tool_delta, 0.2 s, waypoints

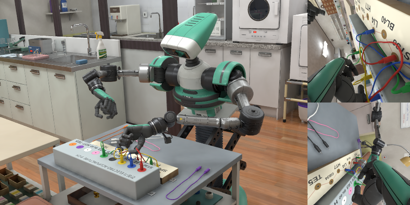R -247 505 1497, -21 80 -56, 94 1 -34, 8, tips 17 30 107, 18 64 108, 6 43 75, -10 41 66, -21 39 60. L -141 562 1259, -48 43 -76, 86 5 -51, 15, tips 18 -25 107, 17 -67 108, 6 -44 74, -10 -40 66, -22 -40 58. Base. Camera 676, -1 28 96, 100 5 0

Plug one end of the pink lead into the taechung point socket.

R541500479492522486499t500500500i500500500m500500500r500500500l501500500 L477517467490517494497t500497499i500501500m500500500l500500501 B500500500
